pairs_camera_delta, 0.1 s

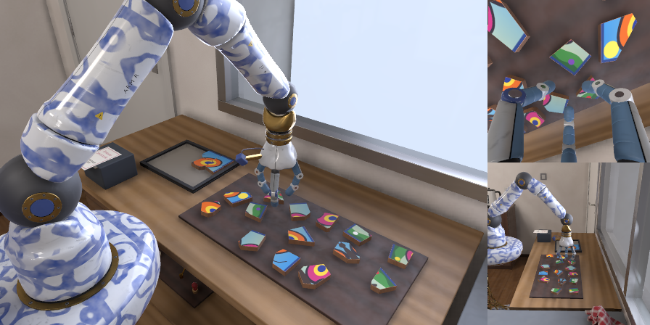R 82 76 879, 2 86 51, 22 -50 84, 49, tips 0 -33 147, 28 16 147, -28 16 146. Base. Camera 576, -2 -86 -51

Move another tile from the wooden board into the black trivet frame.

position x=+43 y=+24 z=-42 rotation rx=+0.1 ry=+3.9 rz=+2.3 grip=+1 index index_x=+0 index_y=+0 index_z=+0 middle middle_x=+0 middle_y=+0 middle_z=+0
